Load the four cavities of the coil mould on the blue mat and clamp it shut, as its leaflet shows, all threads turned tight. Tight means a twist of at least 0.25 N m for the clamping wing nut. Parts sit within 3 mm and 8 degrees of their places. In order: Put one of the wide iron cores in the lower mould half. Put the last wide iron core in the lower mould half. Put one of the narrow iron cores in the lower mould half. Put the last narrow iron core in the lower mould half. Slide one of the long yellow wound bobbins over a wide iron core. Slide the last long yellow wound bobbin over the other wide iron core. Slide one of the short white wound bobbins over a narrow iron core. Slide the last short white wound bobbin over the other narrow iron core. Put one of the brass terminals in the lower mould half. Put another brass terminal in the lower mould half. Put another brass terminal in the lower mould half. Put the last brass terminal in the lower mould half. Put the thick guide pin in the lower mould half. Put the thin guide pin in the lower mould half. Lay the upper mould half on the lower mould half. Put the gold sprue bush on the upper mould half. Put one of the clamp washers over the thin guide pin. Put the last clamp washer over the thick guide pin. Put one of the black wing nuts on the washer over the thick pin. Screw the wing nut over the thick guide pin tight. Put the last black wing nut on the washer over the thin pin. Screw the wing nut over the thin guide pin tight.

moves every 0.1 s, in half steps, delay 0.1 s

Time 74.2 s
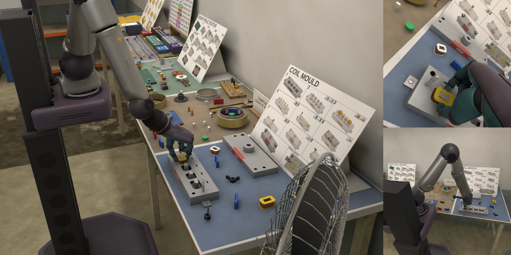C527 R486663520500600500595500531012t515528624i515565625m507545563r490543556l478542551e429531523

Rt502511497i502489497
Rt500504499i500496499
Rt500499500i500501500
Rt500497500i500503500
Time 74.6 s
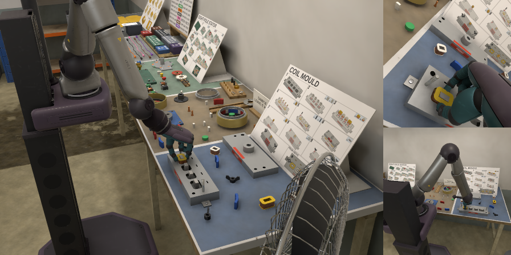C527 R486663520500600500595500531013t515527624i515566625m507545563r490543556l478542551e429531523

R498500501t499495500i500505500
Rt500494500i500506500m500499505r500500503l500500502
Rt500496500m500498507r500499504l501498505
Rm500499507r500496505l501497504
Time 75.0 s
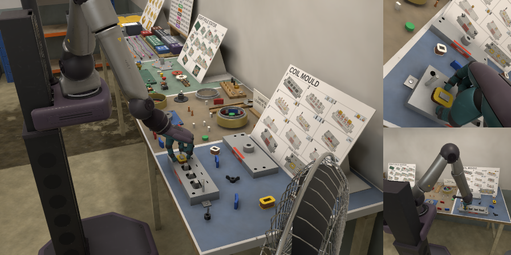C527 R486663520500600500595500531021t515521624i515572625m507543567r490543558l478541553e429531523

Ri500502500m500500506r500498505l501498505
R499494503r500500504l500500503
R501488502m500501503r500501503l500500503
R502474499499502498500r500500502
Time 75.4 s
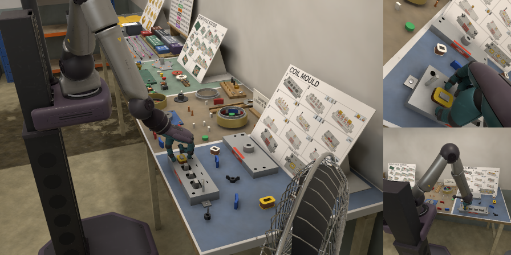C527 R486663520500600500595500531022t515521624i515573625m507543573r490541564l479540558e429531523

R505462496499504498500i500499500
R518460485496512495500r500499501
R537466472493520492500
R560478454489532487500r500500501
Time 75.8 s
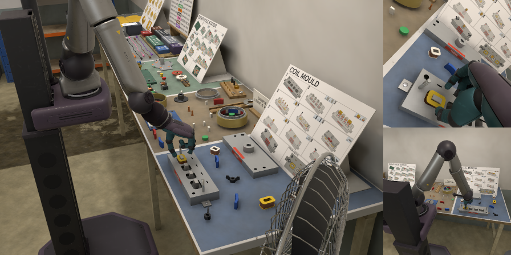C527 R487657519502600499596498527023t515521624i515573625m507544574r490540565l479539559e428527527

R578488439487542481500
R591498426488552479500e555520511
R601500418487558475500e596526545
R610500409488566477500e619532569
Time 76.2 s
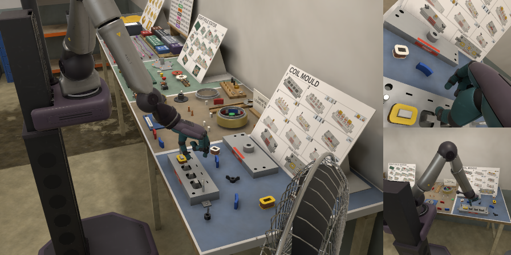C527 R502656507512599491599488500022t515521624i515573625m507544574r490540566l479539559e434530528

R617498404489572481500e623540580
R618498402494580489500
R619498404501586502500
R618496406506592511500
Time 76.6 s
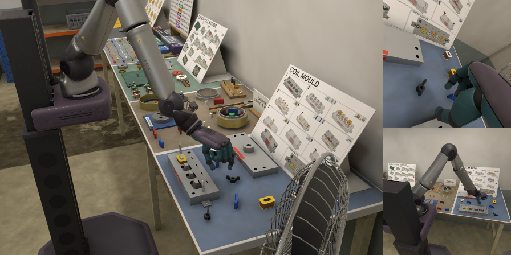C527 R521656490512598482590482460022t515521624i515573625m507544574r490540566l479539559e453537540

R618494412508592518500
R615492422510588522500
R606492434506578523500
R591496445503568522500
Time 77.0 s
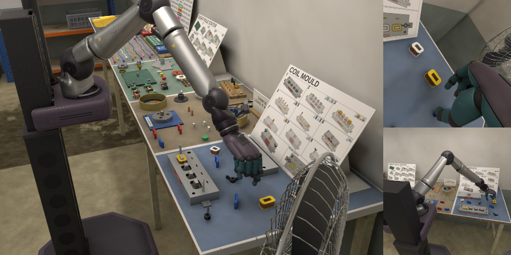C527 R538656476493599488561495421022t515521624i515573625m507544574r490540566l479539559e473556556

R567510460500552517500
R545522472500536513500
R523526486
R508522493
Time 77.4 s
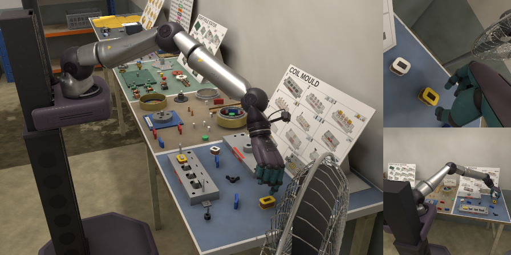C527 R547658470482598492541500409022t515521624i515573625m507544574r490540566l479539559e480573555

hold
hold
hold
R498500501
R498506501
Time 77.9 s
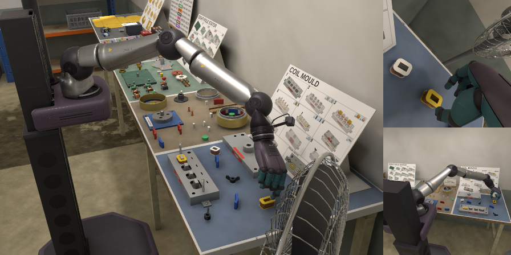C527 R548661470481598492539500408022t515521624i515573625m507544574r490540566l479539559e481578553

R498514501
R496528501500502500500
R496538501
R496538501
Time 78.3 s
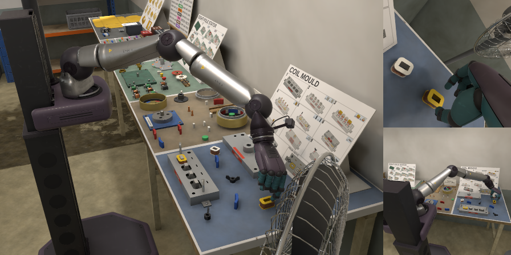C527 R548664470481598492539500408022t515521624i515573625m507544574r490540566l479539559e481581552

R498530501
hold
hold
hold
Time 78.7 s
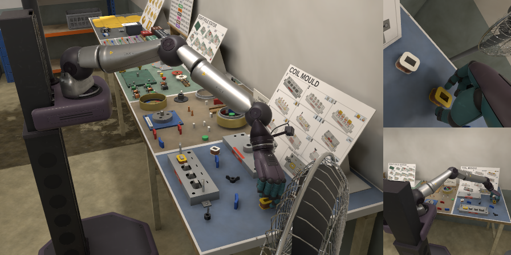C527 R548669470481598492538500408022t515521624i515573625m507544574r490540566l479539559e482584552

hold
hold
hold
R496498501
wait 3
Rt500504500i500496500
hold
Ri500496500
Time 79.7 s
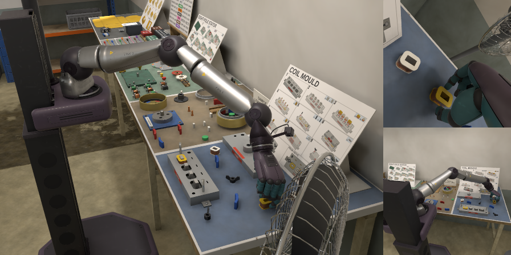C527 R547669470481598492538500408018t515524624i515570625m507544574r490540566l479539559e482584552

Rt500503500i500496500
Rt500503500i500496500
Ri500496500
Rt500503500i500496500
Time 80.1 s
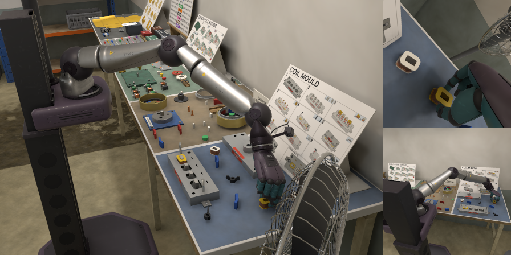C527 R547669470481598492538500408014t515526624i515566625m507544574r490540566l479539559e482584552

Rt500501500i500498500
Rt500507499i501493498m500500498r500500498l500500499
Rt501512497i502488496m500500497r500500497l501500497
R498496501t501513496i502487496m500500497
R498488501t501515496i501487496m500500497r500500497
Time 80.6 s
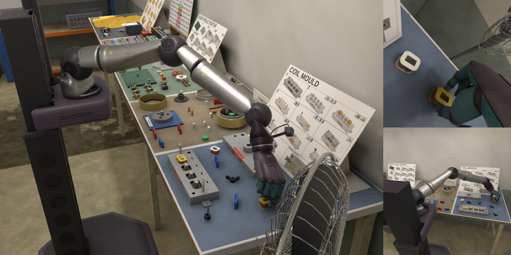C527 R547669470481598492538500408012t515527624i516564625m507544572r490540564l479539557e482584552

R498474501m500500497r500500497l500500498
R496450501i502487496m500500497l500500498
R497426503m500500497r500500497l500501498
R499404503
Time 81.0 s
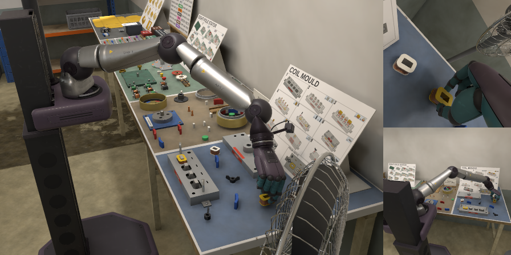C527 R547663470481598492538500408012t515528624i516564625m507544568r490540560l479540554e481580553

R497392503m500500497r500501497l500501498
R492400503500496500500
R485416505500488500500m500500497l500501498
R465444510500472500500m500501498r499501498
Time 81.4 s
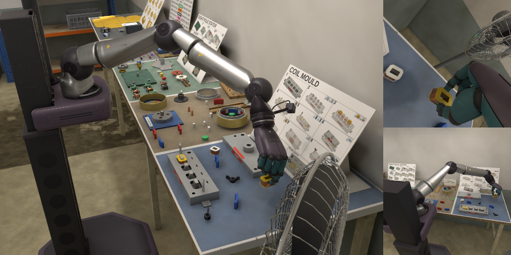C527 R547648470481598492539500408012t515528624i516564625m507544565r490541558l479541552e479572554

R445466517500456500500
R418486526500436500500
R399494533500420500500m500500499r500502499
R392498537500412500500
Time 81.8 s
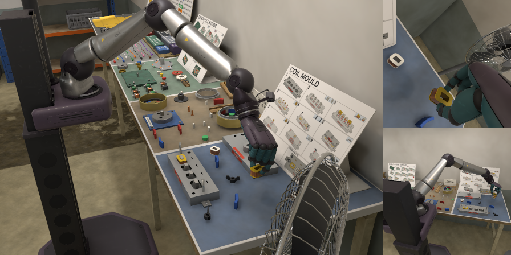C527 R538643472484598488562500421012t515528624i516564625m507545563r490542556l478541551e473556556

R393498539500412500500
R401496539501416497500
R408494534501420497500e335442354
R413492530501424497500e335468360
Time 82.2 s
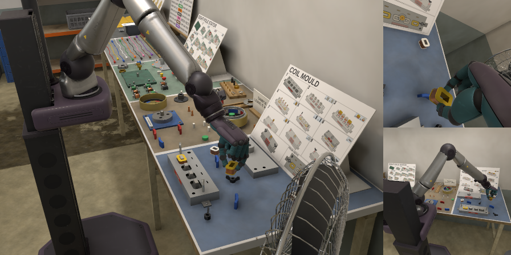C527 R520644479492598481593501464012t515528624i516564625m507545562r490543556l478541551e444533534

R414492528501426497500e336492371
R411494529501424497500e337510377
R412494526501426497500
R419496524501432497500
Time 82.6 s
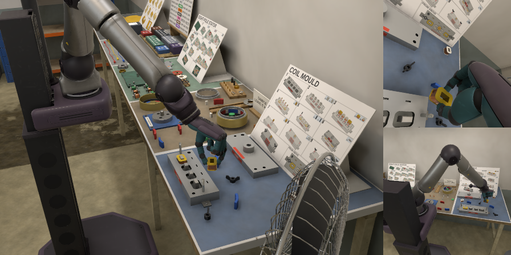C527 R508643483500598479600501500012t515528624i516564625m507545562r490543556l478541551e425531520

R434504519501444497500
R455516511504462499500
R475532507504478499500
R489546504
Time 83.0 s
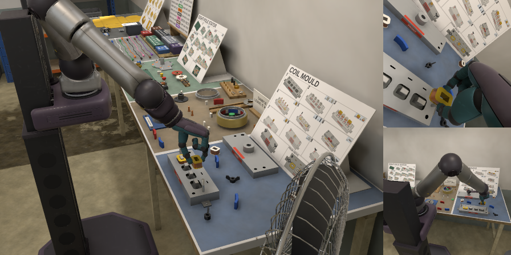C527 R498645487507598480595499531012t515528624i516564625m507545562r490543556l478541551e405537507

R496552501
R498552501
R498544501
R499532503
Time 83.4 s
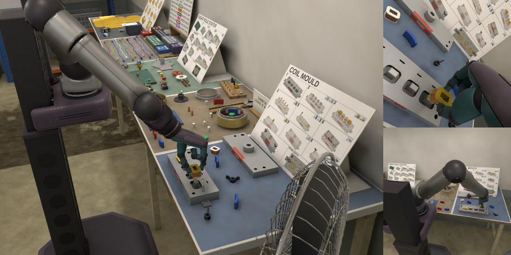C527 R497654487508598481595499532012t515528624i516564625m507545562r490543556l478541551e406543502

R499520503
hold
R498502501
hold
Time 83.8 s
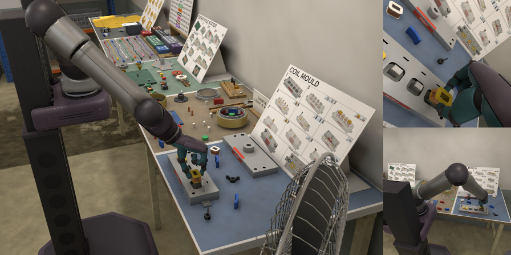C527 R497656487508598481595499532012t515528624i516564625m507545562r490543556l478541551e406545500

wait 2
R500500500500502500500
R500502500
R500506500t502514496
R501508502
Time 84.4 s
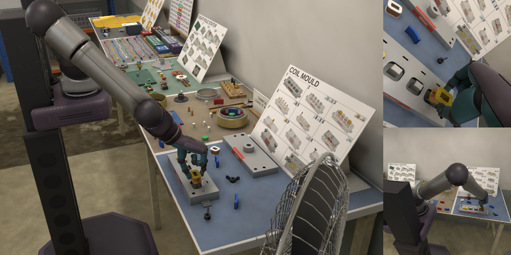C527 R497657486507598481595499531012t515528624i516564625m507545562r490543556l478541551e406545500

R501510502
R499512503
R499514503
R499514503
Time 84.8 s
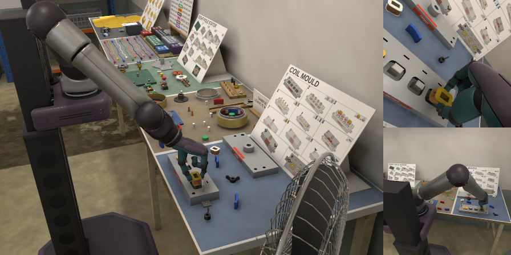C527 R498659486507598481595499531012t516528624i516564625m507545562r490543556l478541551e407546500

R499512503
R498512501
R498512501
R498514501
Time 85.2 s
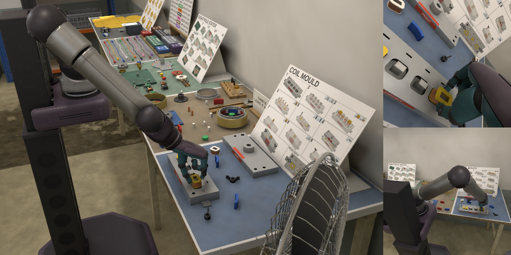C527 R497661486507598481595499531012t516528624i516564625m507545562r490543556l478541551e407549498

R501512502
R499512503
R499508503
R499508503
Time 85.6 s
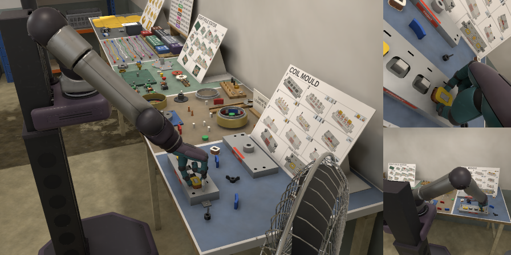C527 R497663486507598481595499531012t515528624i516564625m507545562r490543556l478541551e408550497

R501498502
hold
hold
hold
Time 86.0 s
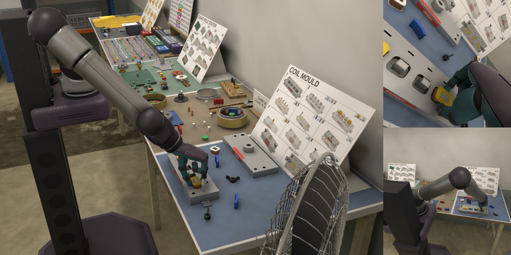C527 R498663486507598481595499531012t515528624i516564625m507545562r490543556l478541551e408550497

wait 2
Rt501511498i501490498
Rt500504499i500497499
Rt500499500i500501500
Rt500497500i500503500
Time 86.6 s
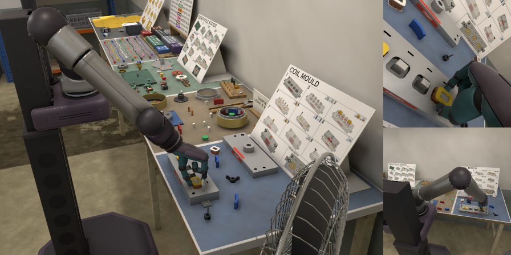C527 R498663486507598481595499531013t515527624i515566625m507545562r490543556l478541551e408550497

Rt500495500i500504500
Rt500494500i500506500m500499505r500498504l500499502
Rt500495500m500499506l500498505
Rt500498500m499500507r500498507l500499504
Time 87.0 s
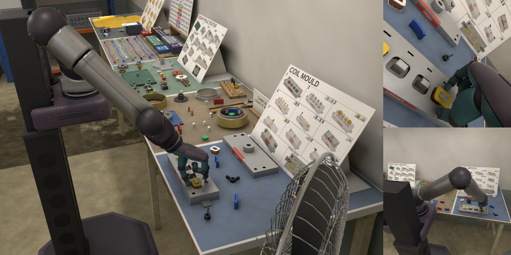C527 R498663486507598481595499531021t515522624i515571625m507544565r490542558l478541553e408550497

Rm499500506r500500504
R499494503m500500505r500500504l501500502
R499488503m500499504r500500502
R499472504m500500502r500500502l500500502
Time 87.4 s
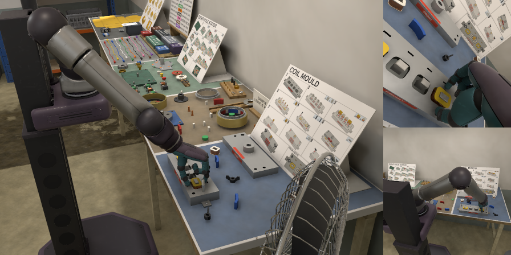C527 R498663486507598481595499531023t515521624i515573625m506544573r490541563l478540557e408550497

R500462511503498501500r500500502l500500502
R505460528503492501500
R511468551504486505500r500499501
R524480587506478506500
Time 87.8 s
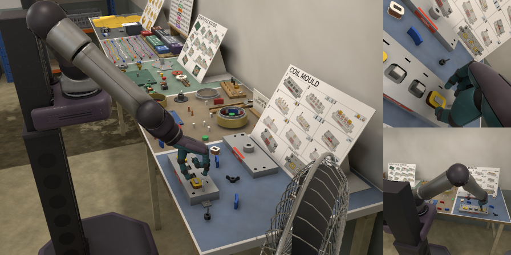C527 R498657490507598483594499535023t515521624i515573625m506544574r490541566l478540559e408545501

R532490616509472507500l501499501
R538496639511466509500
R541498649512462511500
R542498653512460511500
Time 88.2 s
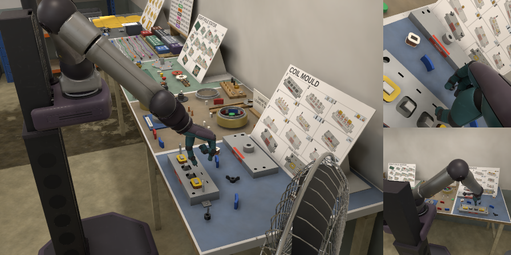C527 R504656507505599488588501548023t515521624i515573625m506544574r490540566l479539560e413543503

R541498653514460510500
R537500642513464508500
R533502624513468506500
R524512593510476505500
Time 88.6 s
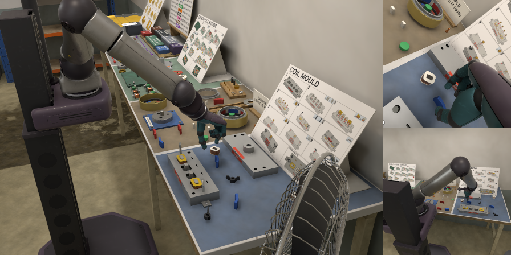C527 R511656534501600497574501568023t515521624i515573625m506544574r490540566l479539560e428545507

R516522564507484502500
R507526533504492501500
R501524516
R499514504
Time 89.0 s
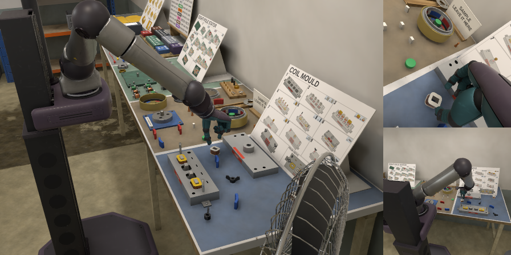C527 R514659542500600500569500573023t515521624i515573625m506544574r490540566l479539560e433548507

hold
hold
hold
R498504501
R498514501500498500500
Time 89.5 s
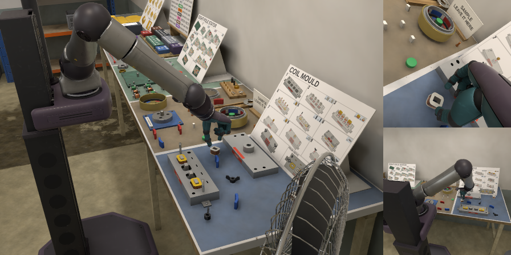C527 R514661542500600501569499573023t515521624i515573625m506544574r490540566l479539560e434550506

R498528501498496501500
R497538499
R498538501498496501500
R498530501
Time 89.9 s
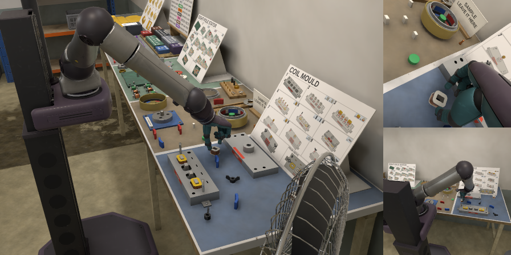C527 R514665542500600500568500574023t515521624i515573625m506544574r490540566l479539560e435552506

R498518501
hold
hold
hold
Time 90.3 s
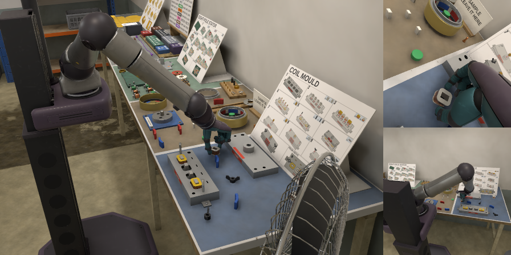C527 R514669542500600500567501574023t515521624i515573625m506544574r490540566l479539560e437555504

Rt500504500i500495500
hold
Ri500495500
Rt500503501i500495500
Ri500495500
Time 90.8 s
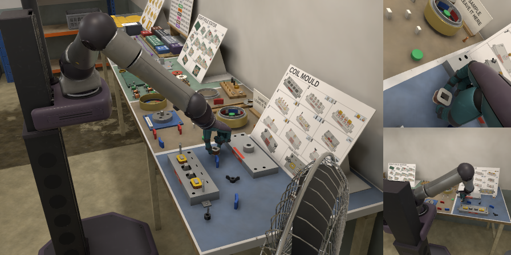C527 R514669542500600500567501574016t515525624i515568626m506544574r490540566l479539560e437555504

Rt500504500i500495500
Rt500503500i500499500
Rt500506498i500495498l500500499
Rt500511497i501489497m500500497r500500497l500500498
Rt501515496i502485496l501500497
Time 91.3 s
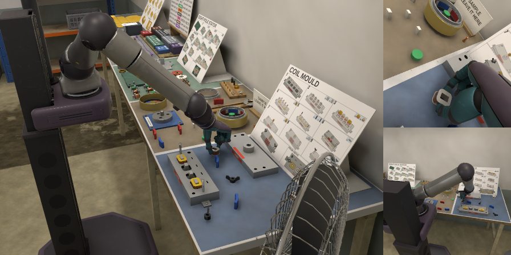C527 R514668542500600500567501574013t515527624i515565625m506544574r490540566l479539559e437555504

R498496501m500500497r500500497
R498486501m500500497r500500497l501500497
R498472501t501515496m500500497r500500497
R494448496500502500500m500500497r500500497l500500498
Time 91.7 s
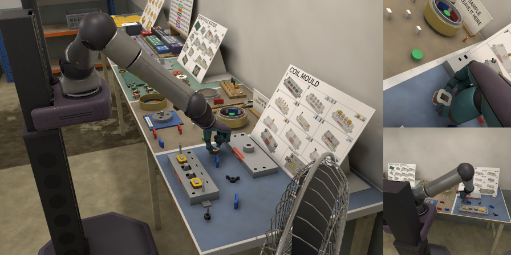C527 R514668542500600500567501574012t515527624i515564626m506544570r490540562l480539556e436554505

R489428487500506500500i502486495m500500497r500500497l500500498
R473422465500516500500
R454432440500526500500m500500497r500501498l500501498
R429454406500540500500
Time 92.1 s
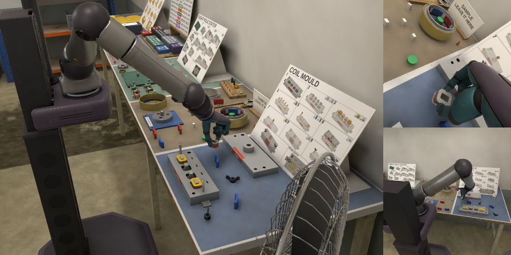C527 R513659540500600499569501572012t515527624i515564625m506544566r491540559l479539554e432548507

R413476384500550500500i502486496m500500497r499501498
R405490374500556500500
R410498381500554500500m500501498r500501499l500501499
R427506405500542500500
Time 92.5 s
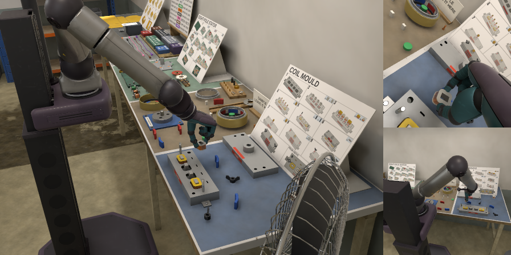C527 R498653521500600500587500549012t515528624i515564625m507544563r490541557l479540552e411539506

R447516432500530500500
R470520462500518500500r499501499l500501499
R485518482
R496512495
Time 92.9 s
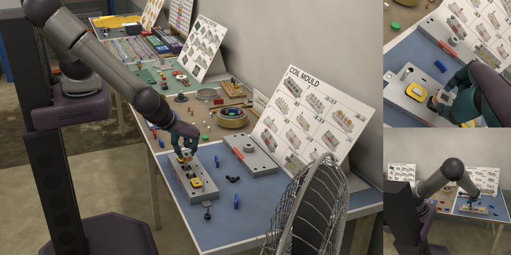C527 R490655509500600500594500534012t515528624i515564625m507545562r490542556l478541551e404540504

hold
hold
hold
hold
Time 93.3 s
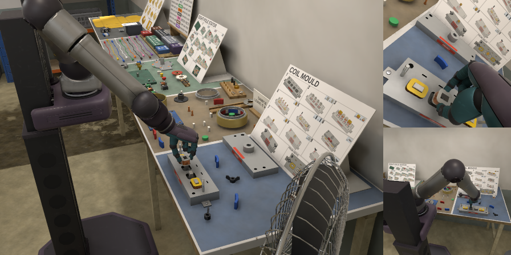C527 R489656509500600500594500533012t515528624i515564625m507545562r490542556l478542551e404541503

R499498503
hold
R499498504
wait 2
R501500502
R501502502502500499500
R503504501501500497500
R501506502
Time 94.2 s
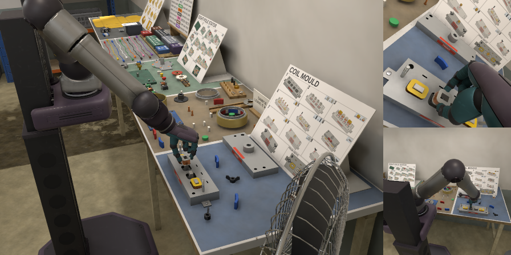C527 R490657509500600500594500533012t515528624i515564625m507545562r490542556l478542551e404541503

R501508502
R499510503
R499512503
R498514501
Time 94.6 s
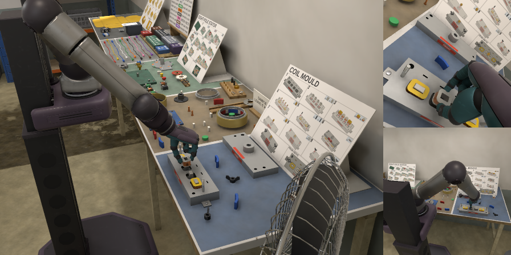C527 R490658509501600501594499533012t515528624i515564625m507545562r490542556l478542551e404543502

R500514500
R500514500
R501514502
R499514503
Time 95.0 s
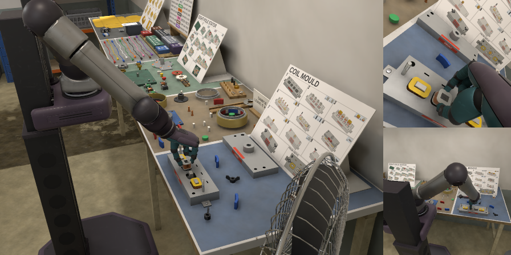C527 R490661509501600501594499533012t515528624i515564625m507545562r490542556l478542551e405544501

R499514503
R499514503
R499512503
R498510501
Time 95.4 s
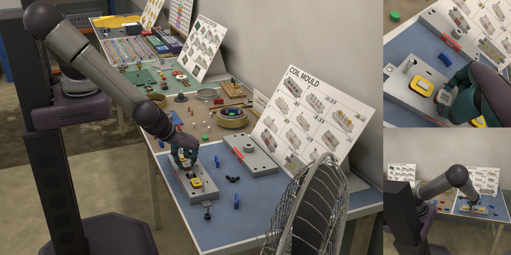C527 R490663509501600501594499533012t515528624i515564625m507545562r490542556l478542551e405547499

R499498503
hold
hold
hold
hold
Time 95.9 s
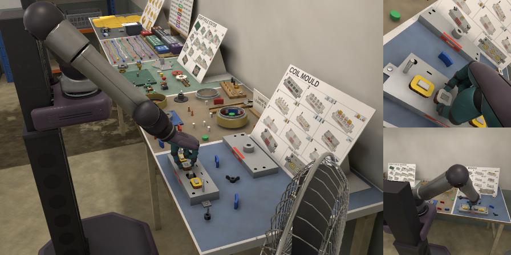C527 R490663510501600501594499533012t515528624i515564625m507545562r490542556l478542551e405546499

hold
R500500500t501511498i502489497r500501500
Rt500504499i500496499
Rt500499500i500501500r500499500
Rt500497500i500503500r500499500
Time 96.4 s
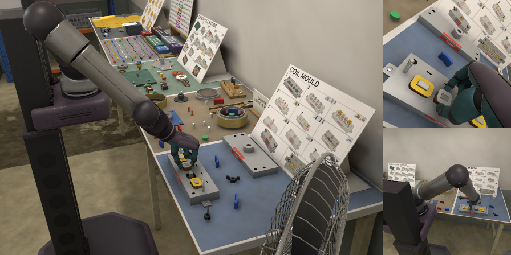C527 R490663509501600501594499533013t515527624i515565625m507545562r490542556l478542551e405546499

Rt500495500i500505500
Rt500493500i500507500m500499505r500500503l500499503
Rt500493500m500498507r500499504
Rt500494500i500503500m500498508r500499507l501498506
